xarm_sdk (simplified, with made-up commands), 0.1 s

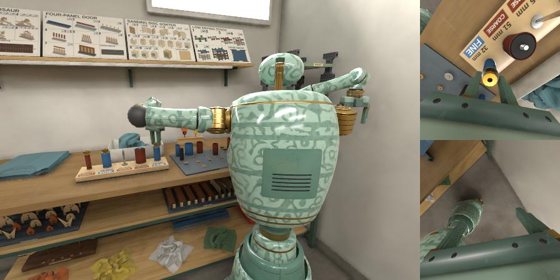R 319 -419 267, 0 0 -100, 0 -100 0, 110. L 336 596 137, 0 0 -100, 52 85 0, 37. Base. Camera -737 209 445, 96 7 -26, 7 -100 -1
right.set_servo_cartesian([318.6, -418.7, 266.7, 180.0, 0.0, 0.0])
right.set_gripper_position(850)
left.set_servo_cartesian([335.7, 596.1, 137.5, 180.0, -0.2, 148.3])
left.set_gripper_position(290)
base.move(0.0, 0.0, 0.0)

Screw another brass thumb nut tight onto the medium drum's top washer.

right.set_servo_cartesian([318.9, -418.8, 266.7, 180.0, 0.0, 0.0])
left.set_servo_cartesian([336.1, 596.3, 137.0, 180.0, -0.2, 176.8])
base.move(0.2, -0.2, 0.0)
